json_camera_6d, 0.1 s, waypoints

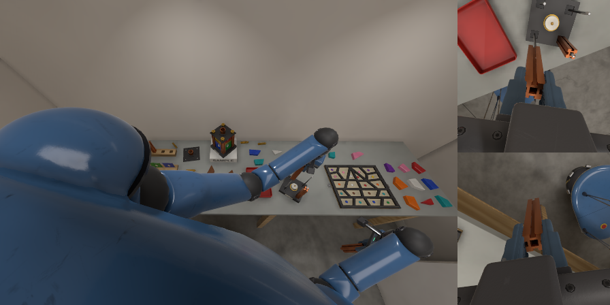R 549 392 628, 4 59 81, -72 57 -39, 21. L 347 69 724, 3 53 85, 82 47 -33, 21. Base. Camera 945, 0 -56 -83
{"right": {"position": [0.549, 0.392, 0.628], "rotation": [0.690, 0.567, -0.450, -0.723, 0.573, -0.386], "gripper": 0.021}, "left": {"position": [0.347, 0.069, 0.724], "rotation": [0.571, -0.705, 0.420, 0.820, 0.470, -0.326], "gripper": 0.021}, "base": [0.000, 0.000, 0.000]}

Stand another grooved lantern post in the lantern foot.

{"right": {"position": [0.549, 0.392, 0.628], "rotation": [0.682, 0.575, -0.452, -0.730, 0.570, -0.378], "gripper": 0.000}, "left": {"position": [0.351, 0.075, 0.728], "rotation": [0.579, -0.703, 0.413, 0.815, 0.481, -0.325], "gripper": 0.000}, "base": [0.000, 0.000, 0.000]}
